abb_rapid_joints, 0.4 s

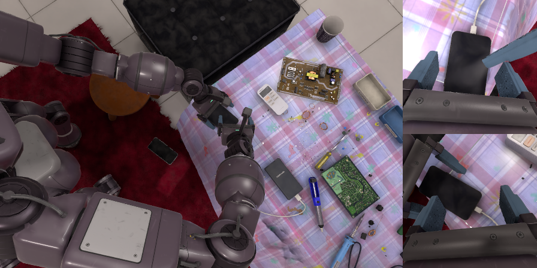R joints 99 74 -100 85 23 7 -130, 758 -295 70, 42 54 -73, 78 -63 -1, 90. L joints 86 -3 -26 40 47 -41 126, 738 -237 33, 16 -69 -70, -97 -22 0, 94. Torso joints 13. Camera 563 -362 1058, 8 10 -99, 80 -59 0
T_ROB_R: MoveAbsJ [99.0,74.3,-99.6,85.2,23.2,6.6,-129.8], vmax, fine, tool0;
T_ROB_R: g_MoveTo 89.8;
T_ROB_L: MoveAbsJ [86.4,-2.6,-26.4,40.5,47.1,-41.0,125.7], vmax, fine, tool0;
T_ROB_L: g_MoveTo 94.0;
Set_torso [12.8];

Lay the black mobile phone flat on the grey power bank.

T_ROB_R: MoveAbsJ [79.2,72.9,-70.9,91.6,22.5,-13.4,-128.8], vmax, fine, tool0;
T_ROB_L: MoveAbsJ [75.5,7.3,-28.4,68.3,41.8,-52.3,137.9], vmax, fine, tool0;
